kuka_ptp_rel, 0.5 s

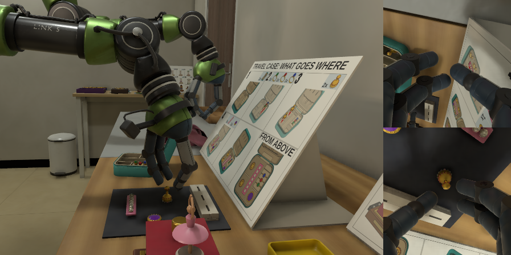R joints -12 9 77 -26 -59 -117, 566 -135 847, 2 17 -98, -77 63 9, 20, tips 0 -19 146, 12 18 147, -12 18 146. L joints -2 18 78 0 -67 -157, 607 165 923, -17 -25 -96, 94 26 -23, 5, tips 0 12 145, 12 -18 147, -12 -2 143. Torso joints 762. Base. Camera 633 -632 1040, -6 98 -20, 100 7 3

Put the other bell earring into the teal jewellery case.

R: PTP_REL {A1 -0.03, A2 0.30, A3 -1.44, A4 -0.34, A5 1.01, A6 0.63}
R: GRIP(20.0)
